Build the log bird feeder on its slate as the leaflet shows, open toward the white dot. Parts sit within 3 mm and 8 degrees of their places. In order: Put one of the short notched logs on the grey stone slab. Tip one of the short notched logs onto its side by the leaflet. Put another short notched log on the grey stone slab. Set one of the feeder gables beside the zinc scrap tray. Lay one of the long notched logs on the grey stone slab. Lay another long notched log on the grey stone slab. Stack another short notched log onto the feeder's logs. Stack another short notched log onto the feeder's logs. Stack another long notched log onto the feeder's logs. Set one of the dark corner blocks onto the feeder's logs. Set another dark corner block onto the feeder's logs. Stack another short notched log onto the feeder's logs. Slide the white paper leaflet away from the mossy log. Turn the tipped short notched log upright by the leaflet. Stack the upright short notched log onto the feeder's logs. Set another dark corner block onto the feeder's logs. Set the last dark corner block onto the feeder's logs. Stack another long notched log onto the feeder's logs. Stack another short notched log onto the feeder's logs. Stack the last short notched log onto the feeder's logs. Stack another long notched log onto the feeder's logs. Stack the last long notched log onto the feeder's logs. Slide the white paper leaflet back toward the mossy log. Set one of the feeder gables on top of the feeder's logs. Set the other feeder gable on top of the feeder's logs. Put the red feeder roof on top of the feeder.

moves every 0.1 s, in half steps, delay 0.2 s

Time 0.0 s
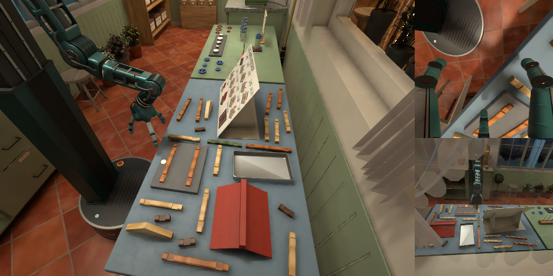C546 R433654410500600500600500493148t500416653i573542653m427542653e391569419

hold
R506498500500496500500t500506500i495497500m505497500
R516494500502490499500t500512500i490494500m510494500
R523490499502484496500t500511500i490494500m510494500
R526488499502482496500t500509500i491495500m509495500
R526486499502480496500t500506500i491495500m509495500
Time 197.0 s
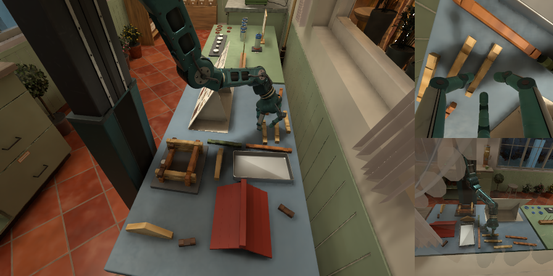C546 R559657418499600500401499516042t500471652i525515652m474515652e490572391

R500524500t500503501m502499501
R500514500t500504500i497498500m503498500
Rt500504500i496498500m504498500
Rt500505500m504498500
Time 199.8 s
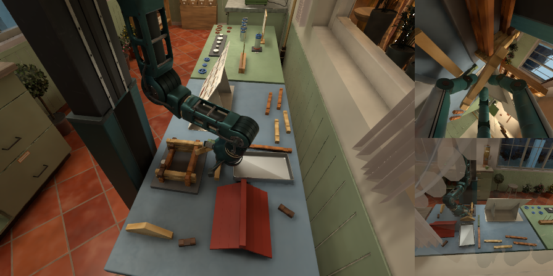C546 R498638371473557577481418554021t500477653i515509652m486508652e460577381

R410504456445548494500i500496499m501496499
R414508463432540500500i500496500m501496499
R423512474428530508500i500496500m501496499
R435516482432522516500i500496499m501496499
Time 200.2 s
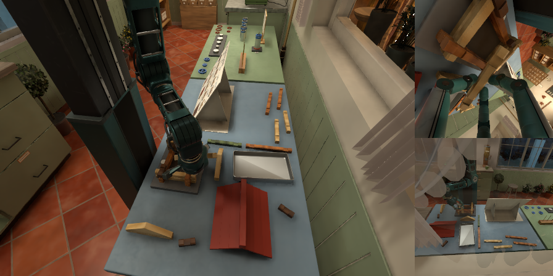C546 R480639360506580560500440580021t500477653i515509652m486508652e456571406

R448520489445516515500i499496499m501496499
R464520494458508512500i500496499m501496499
R479520500475502508500i500496499m501496499
R490516501488500505500i500496499m501496499
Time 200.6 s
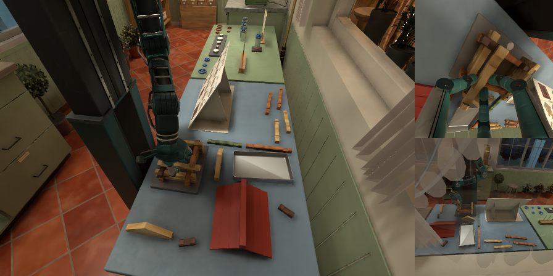C546 R468642356505598520517479596021t500477653i515509652m486508652e453562423

R494508500i500496499m501496499
Ri500496500m501496499
Ri500496500m501496499
Ri500496499m501496499
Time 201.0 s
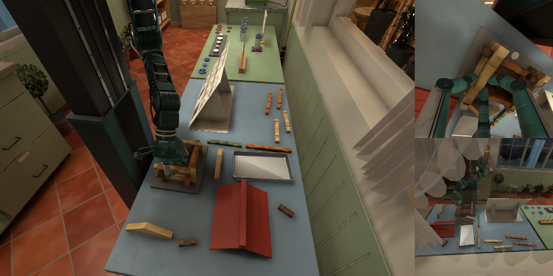C546 R466645356502599513518487598021t500477653i515509652m486508652e450560424

Ri500496499m501496499
Ri500496499m501496499
Ri500496499m501496499
Ri500496499m501496499
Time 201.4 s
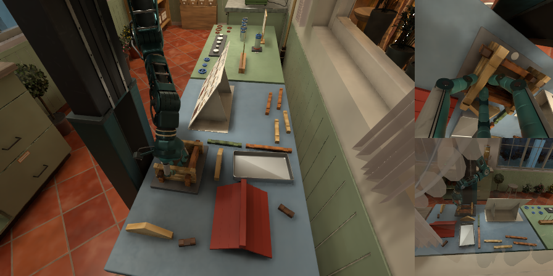C546 R466645356502599512518487598021t500477653i515509652m486508652e450560424

Ri500496499m501496499
Ri500496500m501496499
R500502500i500496500m501496499
R500506503501496504500i500496499m501496499
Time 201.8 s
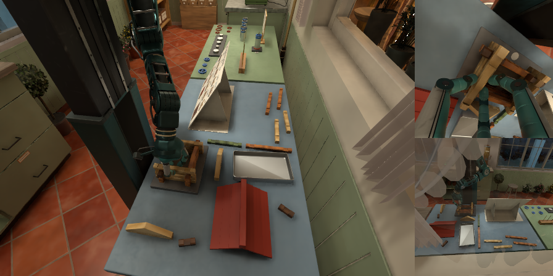C546 R466645356502599512518487598021t500477653i515509652m486508652e450560424

R498510504502494506500i499496499m501496499
R498510501i500496499m501496499
R500510500i500496499m501496499
Ri500496499m501496499
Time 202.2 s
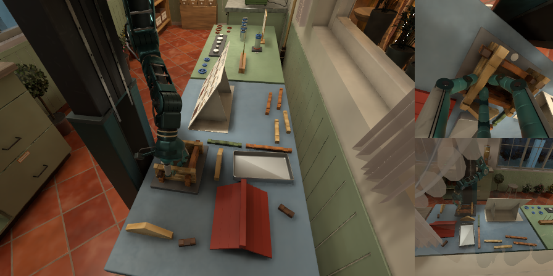C546 R466646357499599513516487598021t500477653i515509652m486508652e445561422

R500504500i500496499m501496499
R497502500i500496499m501496499
Ri500496499m501496498
R502500499500498500500i500496499m501496498
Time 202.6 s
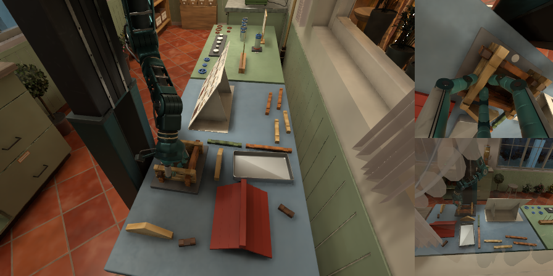C546 R466648357499599513516487598021t500477653i515509652m486508652e446561422

R503500497i500496500m501496499
R500502497500502500500i500496499m501497499
R497502497500506500500i500496499m501497499
R499502498500502500500i500496499m501496499
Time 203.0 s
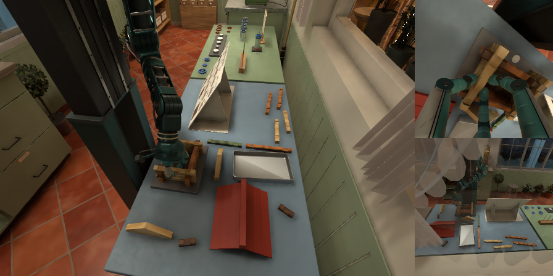C546 R466648356499599513515487598021t500477653i515509652m486508652e446561422

R501502502500496500500i500496499m501496499
R501504502i500496499m501496499
R500504503500500500500i500496499m501496499
Ri500496500m501496499
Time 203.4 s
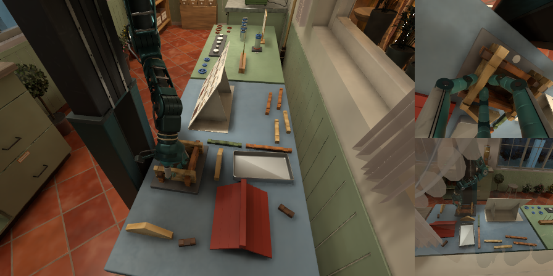C546 R466648356499599513515487598021t500477653i515509652m486508652e447562422

Ri500496500m501496499
R500502500i500496499m501497499
Ri500496499m501496499
Rt500504498i500498499m501498499
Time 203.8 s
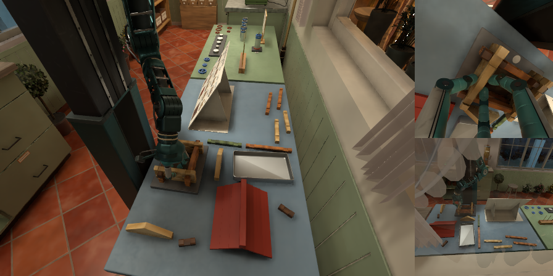C546 R466649356499599513516487598021t500478653i515509652m486508652e446562421

Rt500501500i500499500m500499500
Rt500499500i501500500m499500500
Rt500498500i502501500m498501500
Rt500498500m498501500
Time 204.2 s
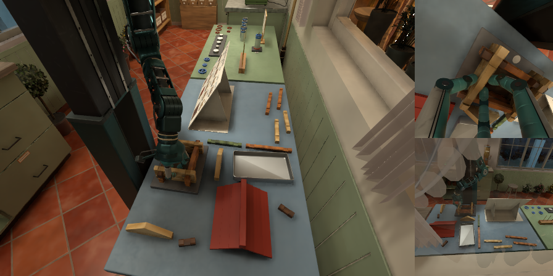C546 R466649356499599513516487598022t500477653i515509652m486508652e446562421

Rt500498500i502501500m498501500
Rm498501500
Rt500500499i501501500
R500494500t500498500i505503501m494503501
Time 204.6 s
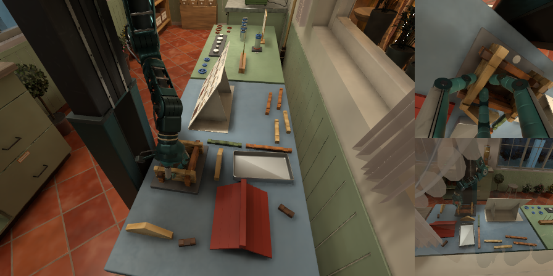C546 R466649356499599513516487598026t500474653i517510652m484509652e446562421

R500480500t500493500i510506501m489506501
R506466498502502499500t500487500i514508500m485509500
R519462489508504491500t500484500i516509500m484509500
R537464476516508481500t500487500i514508500m486508500
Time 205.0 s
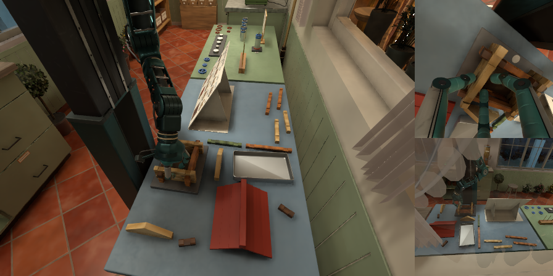C546 R466646356499599513516487598041t500469653i524514653m477514652e446561422

R566470457524514469500
R591476446527520464500
R603482442530524467500
R607484443530526477500
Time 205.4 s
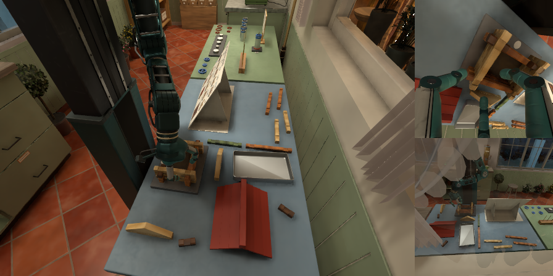C546 R476639350516596525520472594074t500455653i539523652m461522652e456568413

R609482446528524492500
R613480451522524507500
R616480454514522522500
R617480456504522533500
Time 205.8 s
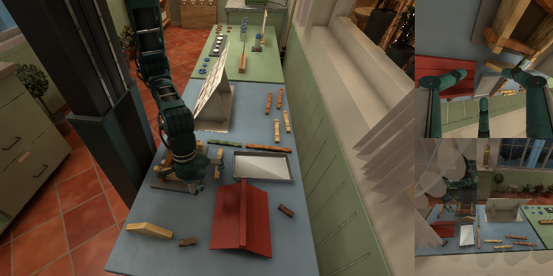C546 R499635340533586538531452582075t500454653i540523652m460523652e458576388

R618478457492520541500
R620476459480520541500
R619476461466518537500
R615478465461516528500
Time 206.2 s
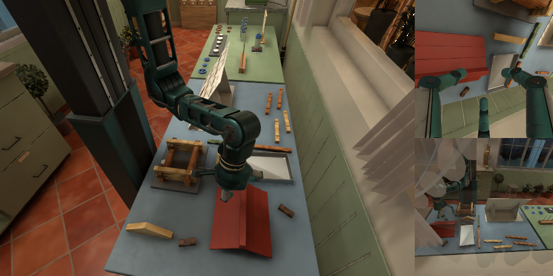C546 R524631330516593534555463575075t500454653i540523652m460523652e478575366

R608480469463512518500
R594482472469508510500
R573484478479504503500
R550488484489502499500
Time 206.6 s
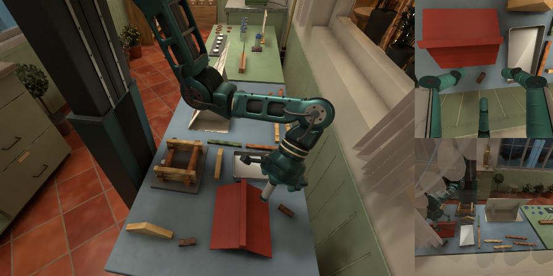C546 R547627322500600507567495574075t500454653i540523652m460523652e501567359

R526494491
R512498495
hold
hold
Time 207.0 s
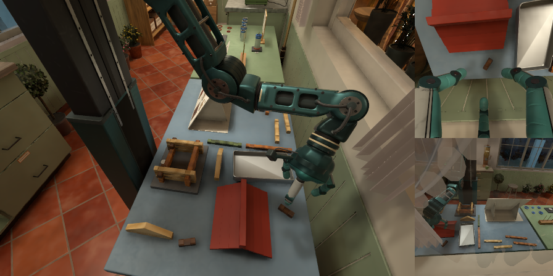C546 R556625319500600500568500573075t500454653i540523652m460523652e508563358

hold
R498506501
R498516501e500518500
R500532500e500534500
R500544500e500544500
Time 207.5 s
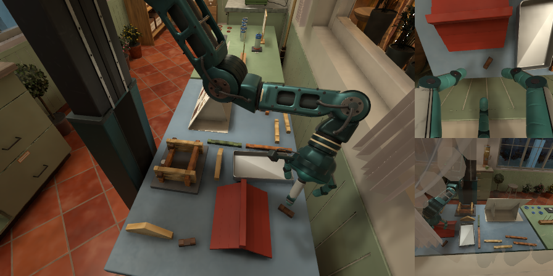C546 R556626319500600500568500573075t500454653i540523652m460523652e508564358

R500554500e502542499
R500550500e500542500
R500542500e500542500
R500540500e500542500
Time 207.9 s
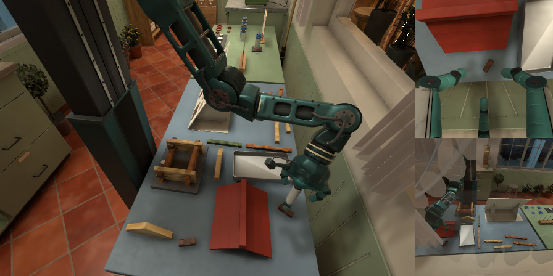C546 R556636319500600500568500573075t500454653i540523652m460523652e508573358

R500542500e500542500
R500542500e500542500
R500540500e500542500
R500540500e500542500
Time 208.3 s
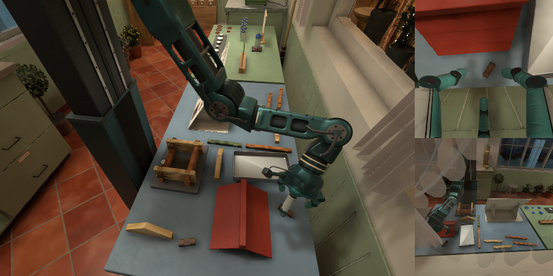C546 R556644319500600500568500573075t500454653i540523652m460523652e508582358

R500538500e500542500
R500532500e500542500
R500518500e500530500
hold
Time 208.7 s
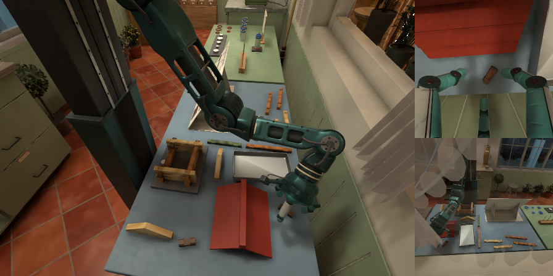C546 R556653319500600500568500573075t500454653i540523652m460523652e508591358

hold
hold
hold
R500504500t500501500i499500500
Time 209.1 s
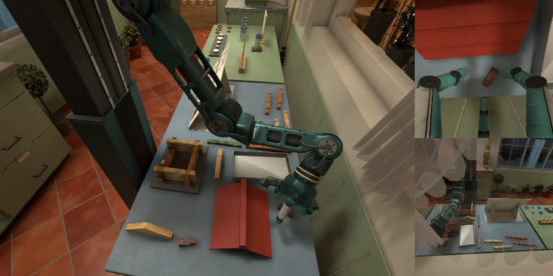C546 R556654319500600500568500573075t500454653i540523652m460523652e508593358

R499518498t500502500i498499500m502499500
R499532498t500506499i493496499m507496499
R497538500t500505500i496498500m504498500
R500534500t500509500i493496500m507496500
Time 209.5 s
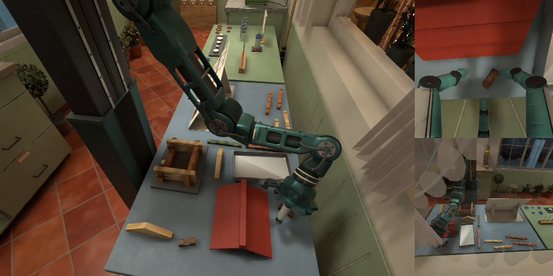C546 R556658319500600500568500573070t500457653i538522652m463522652e508592358

R500526500t500511500i490494500m510494500
R500516500t500502500i497498500m503498500
Rt500505499i492495498m508495498
Rt500508497i486492495m514492495
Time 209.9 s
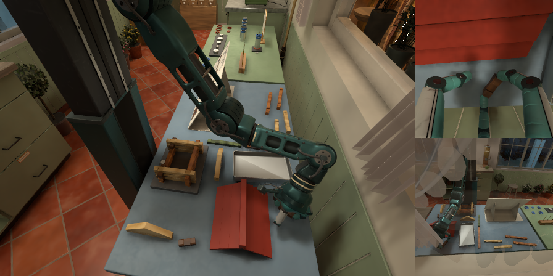C546 R556663319500600500568500573054t500467652i532518653m469518653e509592357

Rt500511496i483490494m517490494
Ri484491494m516491494
Rt500503499
hold
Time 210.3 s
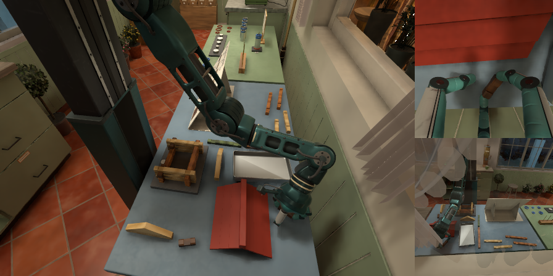C546 R556663319500600500568500573047t500476649i531518652m470518652e509592357

hold
hold
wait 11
R500482500
R500462500502498499500
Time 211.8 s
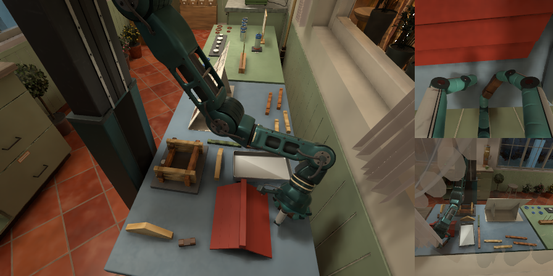C546 R556663319500600500568500573046t500477649i531518652m470518652e509592357

R490448501503490497500
R476442502507476496500
R460446505509452495500
R448454507506432495500
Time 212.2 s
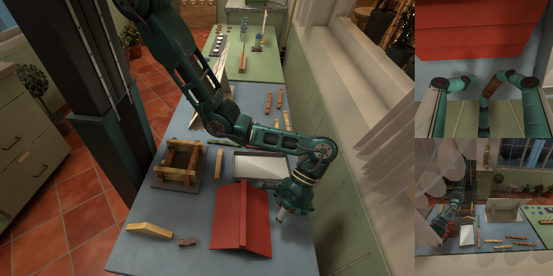C546 R554654319502600503562497578046t500477649i531518652m470518652e504595359

R444462508500420497500
R447464508493418501500
R450466509487416503500
R448468510484418503500
